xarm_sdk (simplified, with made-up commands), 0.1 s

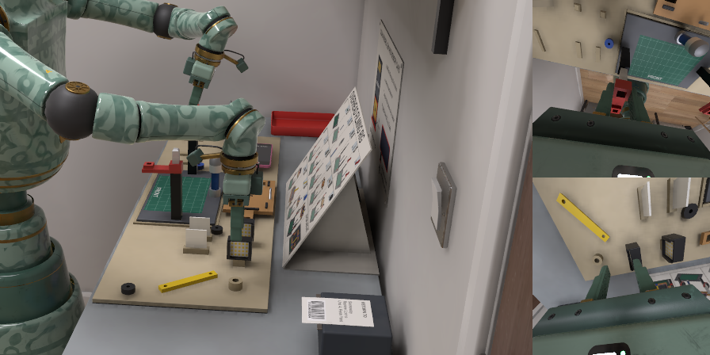R 571 -305 103, 0 0 -100, 0 100 0, 42. L 423 145 192, -28 1 -96, -1 -100 -1, 26. Base. Camera 656 -1549 741, -3 92 -39, 100 5 4
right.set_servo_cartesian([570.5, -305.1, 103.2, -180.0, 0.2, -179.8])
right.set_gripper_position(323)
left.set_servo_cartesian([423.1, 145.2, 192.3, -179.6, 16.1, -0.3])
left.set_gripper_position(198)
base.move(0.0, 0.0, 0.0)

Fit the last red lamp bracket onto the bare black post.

right.set_servo_cartesian([570.6, -304.7, 102.7, -179.9, 0.3, -179.8])
left.set_servo_cartesian([422.6, 145.1, 184.8, -179.6, 16.1, -0.3])
left.set_gripper_position(0)
base.move(0.0, 0.1, 0.0)
